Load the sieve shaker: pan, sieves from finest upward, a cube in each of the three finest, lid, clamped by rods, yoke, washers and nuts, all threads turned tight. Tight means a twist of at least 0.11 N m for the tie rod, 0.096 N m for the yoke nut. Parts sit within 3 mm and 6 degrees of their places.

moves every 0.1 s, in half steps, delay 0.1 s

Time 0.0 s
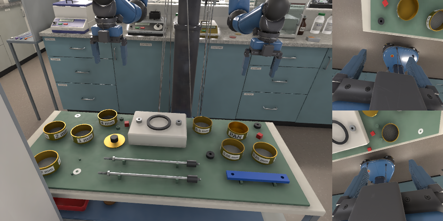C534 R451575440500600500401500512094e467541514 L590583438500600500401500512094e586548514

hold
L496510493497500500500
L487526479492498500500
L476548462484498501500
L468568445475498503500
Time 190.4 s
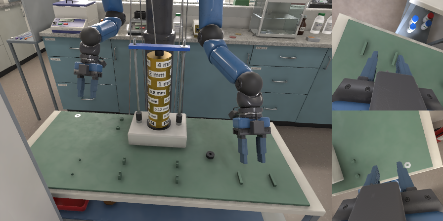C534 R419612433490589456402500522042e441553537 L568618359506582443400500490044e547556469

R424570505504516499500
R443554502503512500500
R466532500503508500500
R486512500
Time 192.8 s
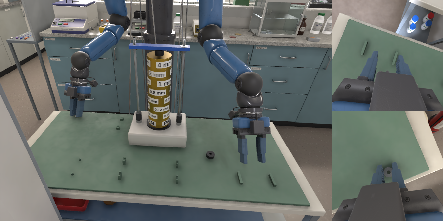C534 R407632435487591460405500532021e444555529 L568618361506582443400500490044e546556471

R516436459494492500500 L507498555
R529422432493488501500 L507500572
R536418417490486501500 L508500565
R537420413490486501500 L505500542
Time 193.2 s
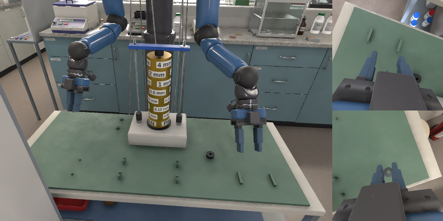C534 R413616422489588454403500524021e440556525 L570618374506582443400500490048e544558483

R536420408490486501500 L503502520
R536420408490486501500
R537422410490486501500
R535424415490486501500
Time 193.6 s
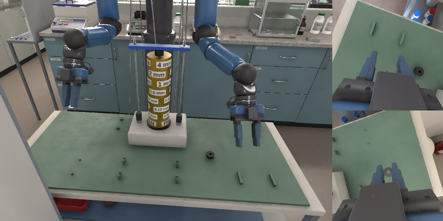C534 R421598402493584447401500514021e435558512 L570618377506582443400500490048e543559486

R527438434493490501500
R520456455493492501500
R510478476 L499498501
hold
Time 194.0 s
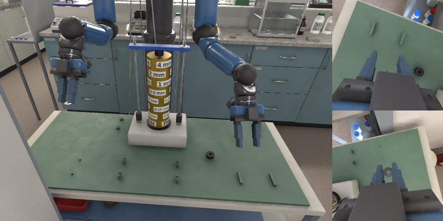C534 R425588391495582443400500508021e434559502 L570618377506582443400500490048e543559486

hold
hold
B499501499
B495504495
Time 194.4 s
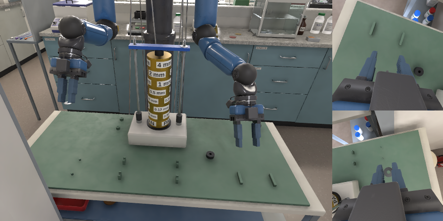C534 R425588391495582442400500508021e434559502 L570618377506582443400500490048e543559486

B490509490
B484514486
B479518482
B474522477
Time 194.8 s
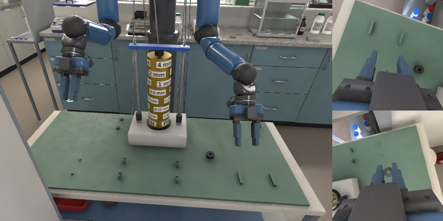C534 R426589399493582443401500512021e440559510 L570618379504582443400500494048e548559489

B471525473
B468529469
B465531467
B463533465
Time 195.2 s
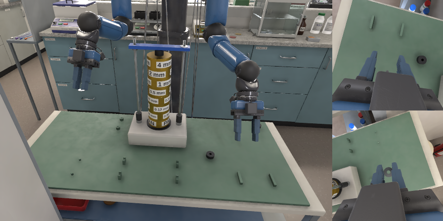C534 R429589418488582444402500521021e453559527 L571618385498582443400500504048e560559497

B462534464
B462535464
B462534464
B462533464
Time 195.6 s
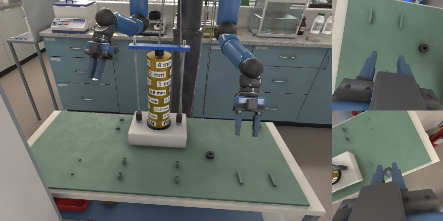C534 R436588440481582445405500532021e472559546 L573618391492582443401500515048e574559504

B464532466
R499500499 B466531468
B469528471
B473524474
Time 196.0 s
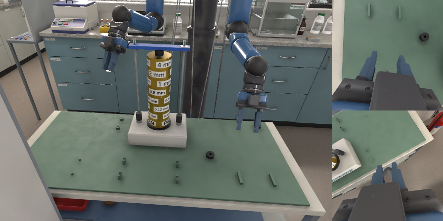C534 R444588459476582447409500541021e490559561 L576618397486582444403500524048e588559509

B477520478
B481516483
B486511487
B492507492
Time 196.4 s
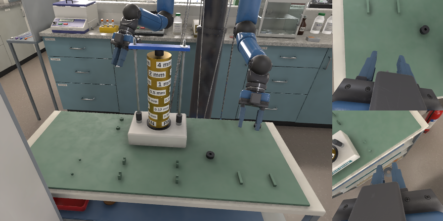C534 R450588470473581449411500546021e501559568 L578618400483582445405500530048e595559511

hold
hold
hold
hold
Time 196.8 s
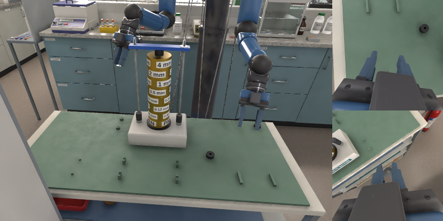C534 R450588470473582449412500547021e502559569 L577618400483582445405500530048e596559511

hold
hold
R510482487500498500500 L522502523506486500500
R516466470503494500500 L546508544513472502500
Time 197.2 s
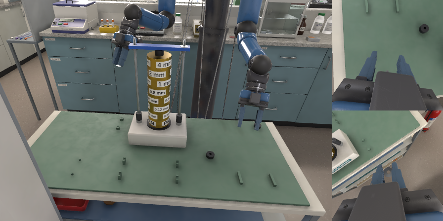C534 R451587469473582449411500546021e502559568 L579618402485583446404500526048e596559512

R522448453507490499500 L570514568518456502500
R527436442507488499500 L584518583521444499500
R529430438507488499500 L576518574517448497500
R532430438507486499500 L556516554511460497500
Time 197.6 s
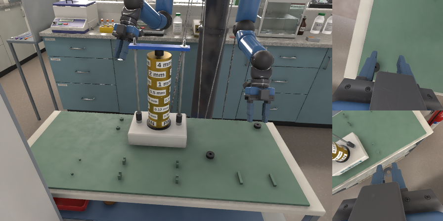C534 R456574457478584451408498539021e496557554 L595622417503589455400498490048e597559523

R532430438506486497500 L531510529506478497500
R532430438506486497500 L510502507501492499500
R532430438506486497500
R532430438504488499500 L500500500501500499500
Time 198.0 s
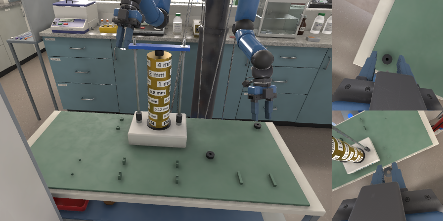C534 R463558444484587453404498529021e492551535 L599623421508590458402499480048e597558525

R532430435504488499500
R532432435504486499500
R533436434504484499500
R534442430506484497500
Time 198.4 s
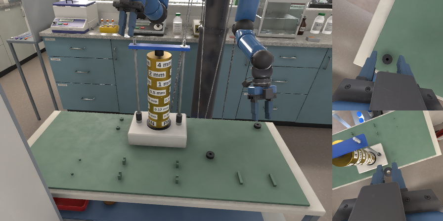C534 R470544429490589455402498518021e490540517 L599623421509591459402500480048e597559525

R536456422506486497500
R533472420503486497500
R529488432501488499500
R520500449501492499500
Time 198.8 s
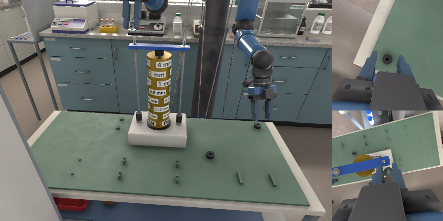C534 R477537412496591458400500508021e491528503 L599623421509591459402500480048e597559525

R511504475
R503502494500498500500
hold
hold
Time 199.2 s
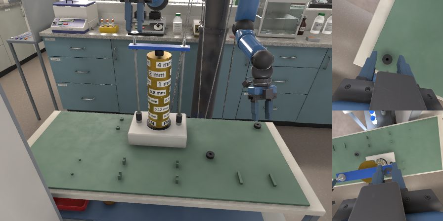C534 R479538409497591458400500506021e491525501 L599623421509591459402500480048e597559525

hold
R500500500
R500500497
hold
hold
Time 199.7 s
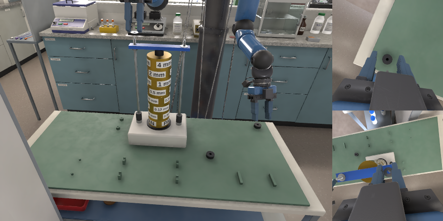C534 R478538409497591458400500506021e491525501 L599623421509591459402500480048e597559525

hold
R499502501
R499506501
R499508501
R497510503
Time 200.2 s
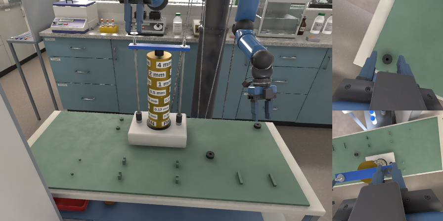C534 R478539409497591458400500506021e491526502 L599623421509591459402500480048e597559525

R497510503
R499508501
R500508500
R500510500
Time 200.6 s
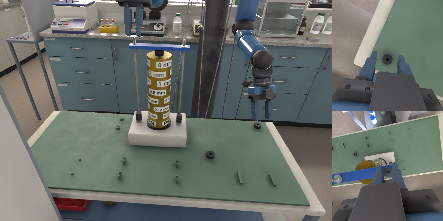C534 R478541409497591458400500506021e491527503 L599623421509591459402500480048e597559525

R501510501
R501512501
R500512500
R500510500
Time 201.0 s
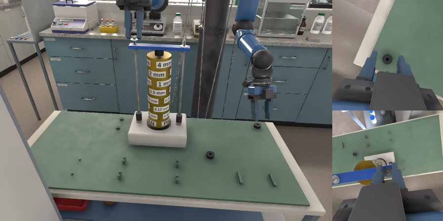C534 R478544409497591458400500506021e491528504 L599623421509591459402500480048e597559525

R500510500
R500508500
R500506500
hold
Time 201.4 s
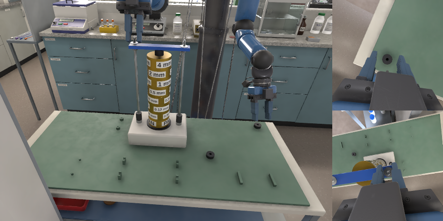C534 R478546409497591458400500506021e492528504 L599623421509591459402500480048e597559525

hold
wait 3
R500498503
hold
hold
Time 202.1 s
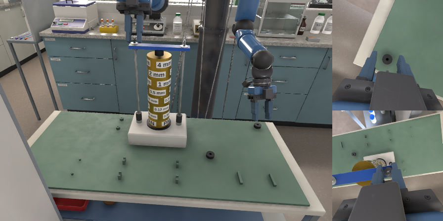C534 R478546409497591458400500506021e492529504 L599623421509591459402500480048e597559525

hold
L497514500
L494528500
L496534499
L499532499
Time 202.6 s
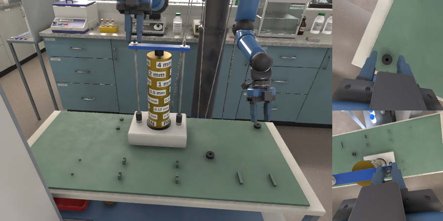C534 R478546409497591458400500506021e492529504 L599627421509591459402500480048e597559523

L499524499
R500498500499500499513 L499516501500500500460
L499508501500500500460
R500500503500500500500 L501502501500500500460
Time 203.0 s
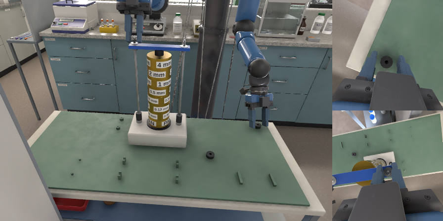C534 R478546409498590458400500506021e491529504 L598632421509591459402500480048e597559522

R501500501
L500498500500500500465
hold
R500496500 L500496500
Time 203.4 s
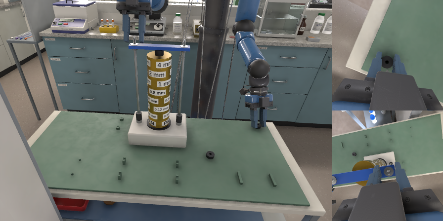C534 R478546409498591458400500506034e492529504 L598632421509591459402500480027e597559522

R499474501 L500478500
R499454507500502500500 L497456503
R490460538499508499500 L480438503499502501500
R480484573496516499504 L463430503497504503500
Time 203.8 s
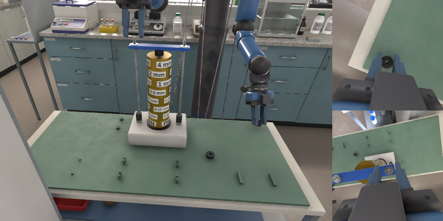C534 R478539411497590457400500507034e491528504 L598626421508591459402500480027e597558524

R467516597494522500500 L445424504496504504500
R454540607493522501500 L429422505496506504500
R447554609493522501500 L422422504496506504500
R446558607493524504500 L422424504496506504500
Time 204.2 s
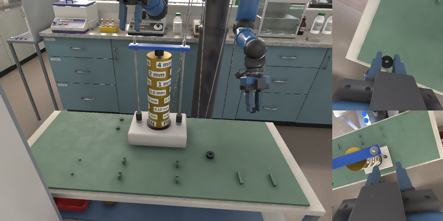C534 R470544432490588454403501522038e490544522 L584609422504589456401497484027e599558526

R446560604493524504500 L421426502496506504500
R447560603493524504500 L419428504496506504500
R446560601493522504500 L421428505496506504500
R448556599493520504500 L419428507496506504500
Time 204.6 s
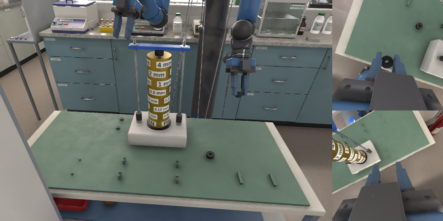C534 R458557454479585451408500539038e493555547 L567593423500588452401494489027e599559521

R458546580493518504500 L419428507496506504500
R470532558494514503500 L419426507496506504500
R484516530 L419428507496504504500
R496506507 L419430504494504506500
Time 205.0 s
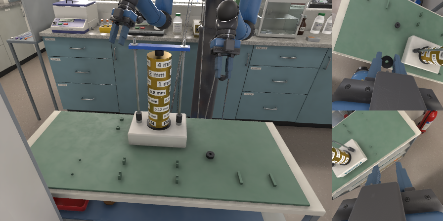C534 R450565470472582450413501550038e498558561 L549576425495586449401491493027e593559513

L418430502493506504500
L418428502494506503500
L417428501496506504500
L417430498497506503500
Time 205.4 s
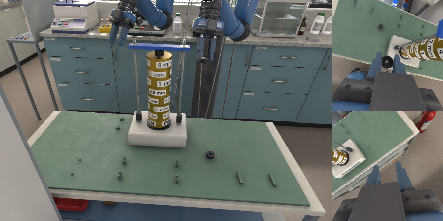C534 R450566470472582450413500550038e498558561 L531561426491583446401488497027e581556503

L415434497497506500500
L415436491497506500500
L412440485499506499500
L411446478501506499500
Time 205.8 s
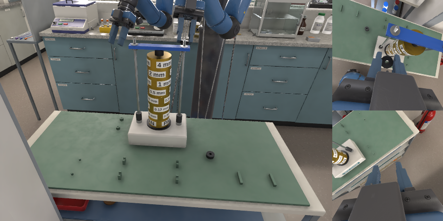C534 R450566470472582450413500550038e498558561 L512546424488582444401487502027e564549493

L410456471504506496500
L410466465507504493500
L408478461511504489500
L413490457516504487500
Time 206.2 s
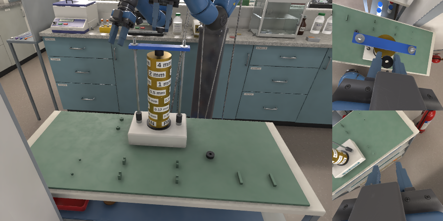C534 R450566470472582450413500550038e498558561 L492537418491585448400492504027e546535482

L430502460516504490500
L451508467511504492500
L476506481507502496500
hold
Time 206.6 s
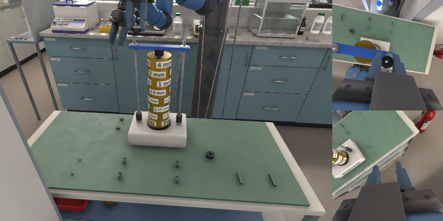C534 R449566470472582450413500550038e498558561 L478538410498591458400500507027e537522475

hold
L501500501
hold
hold
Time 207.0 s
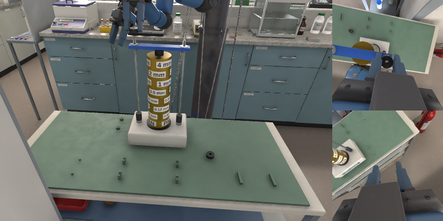C534 R450566470472582450413500550038e498558561 L478538410497591458400500506027e537522475

L500506500
L500510500
L501510499
L501510499
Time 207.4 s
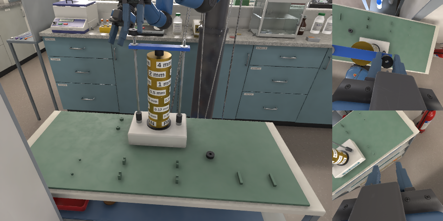C534 R450566470472582450413500550038e498558561 L477539410497591458400500506027e537523475

L500510500
L499510501
L499512501
L500512500
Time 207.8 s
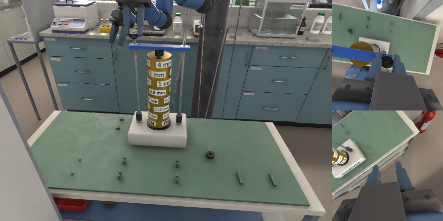C534 R450566470472582450413500550038e498558561 L478542409497591458400500506027e538523476

L500510500
L500508500
L500506500
hold
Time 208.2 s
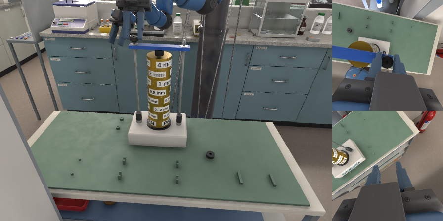C534 R450566470472582450413500550038e498558561 L478544409497591458400500506027e538524476

hold
L499502501500500500515
hold
hold
hold
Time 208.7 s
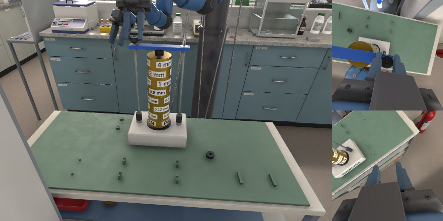C534 R450566470472582450413500550038e498558561 L478544410497591458400500506037e538524476

hold
hold
L501486499
L501464499
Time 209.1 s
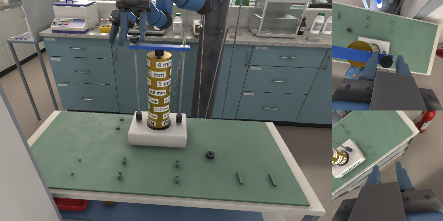C534 R450566470472582450413500550038e498558561 L477543410497591458400500506042e538524476

L516456490501500504500
L543468472507500513500
L568494455513504518506
L584522445514506520500
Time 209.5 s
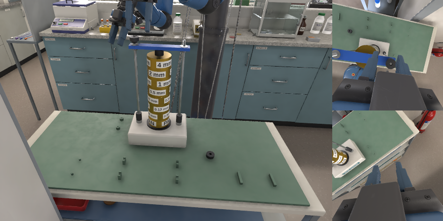C534 R449566471472582450413500550038e498558561 L485537404489592463401491507042e543525471

L589544445514508517500
L588560450514512514500
L582570455511512511500
L577578461508512509500
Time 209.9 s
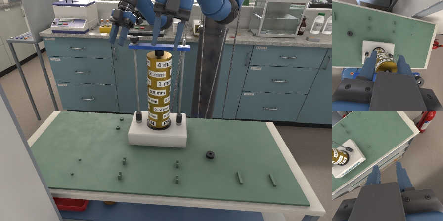C534 R450566470472582450413500550038e498558561 L505549392476593473403479513048e559533465

L571584464506512506500
L568590467503510503500
L565596469499508501500
L562600472494508500500
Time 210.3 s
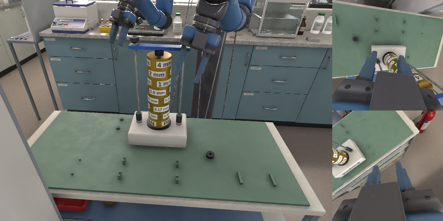C534 R450566470472582450413500550038e498558561 L520569385471593478405476521048e571538466

L555604476487506498500
L551606481482504496500
L545608486477504491500
L543610489475504489500
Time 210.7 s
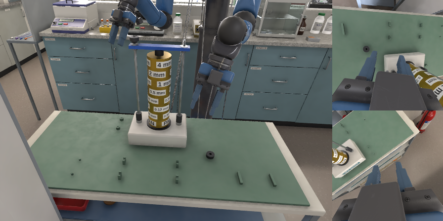C534 R450566470472582450413500550038e498558561 L531593380473591468406482527048e578545472

L540612492472502488500
L535612493469502488500
L530598496472502488500
L521572496479500490500
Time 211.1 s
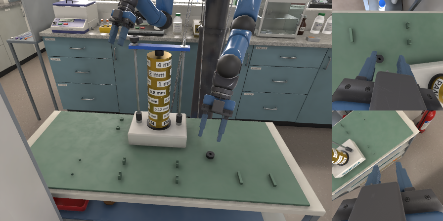C534 R450566470472582450413500550038e498558561 L539617378480585451405496532048e581549479

L511542497486500494500
L503516500
hold
hold
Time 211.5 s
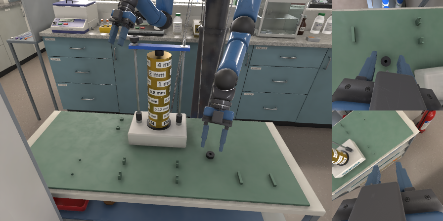C534 R450566470472582450413500550038e498558561 L541623378482582446405500532048e581549480

hold
hold
L499498499
hold
L499498499
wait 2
